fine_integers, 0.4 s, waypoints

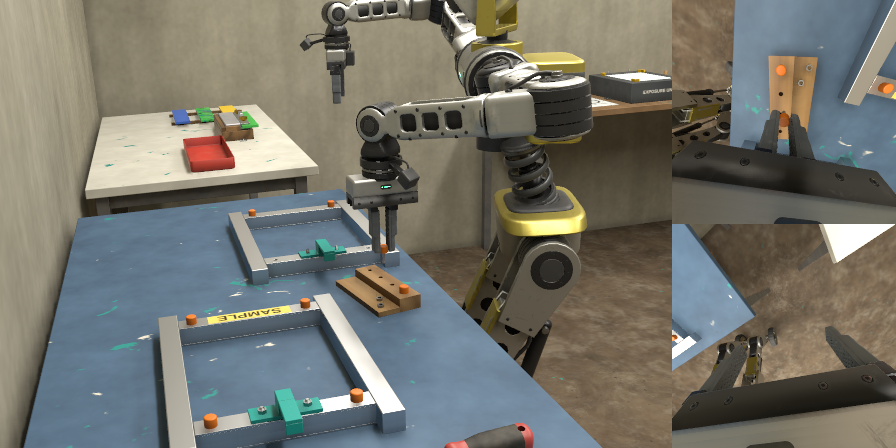R 402 -405 228, 0 0 -100, 0 -100 0, 110. L 267 395 94, 0 0 -100, 94 33 0, 14. Base. Camera 221 1638 533, 10 -95 -31, -100 -9 -5
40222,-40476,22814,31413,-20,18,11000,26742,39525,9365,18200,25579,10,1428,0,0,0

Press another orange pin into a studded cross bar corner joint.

40291,-40466,22784,31413,-19,4,11000,31344,30633,9848,18214,25604,-13,33,-13,-1,2
